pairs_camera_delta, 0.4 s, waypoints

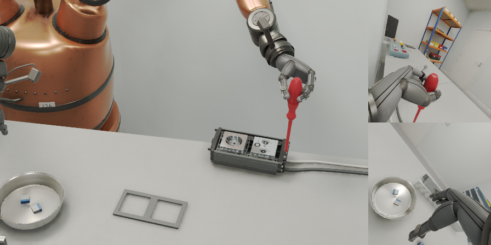R -388 50 1254, 0 77 64, -16 63 -76, 81, tips 13 -10 103, 18 89 104, 3 90 105, -11 90 102. L 228 -52 1261, -28 81 -52, -96 -19 22, 9, tips 17 -24 103, 15 -51 103, 6 -40 54, -9 -36 48. Camera 987, 0 -77 -64

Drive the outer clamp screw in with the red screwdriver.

R: position x=+0 y=+1 z=+0 | L: position x=+2 y=-4 z=-3 rotation rx=+0.3 ry=-30.9 rz=-25.3 grip=+3 thumb thumb_x=-2 thumb_y=+3 thumb_z=+1 index index_x=-1 index_y=-3 index_z=+1 middle middle_x=+0 middle_y=+2 middle_z=+5 ring ring_x=+0 ring_y=+1 ring_z=+4
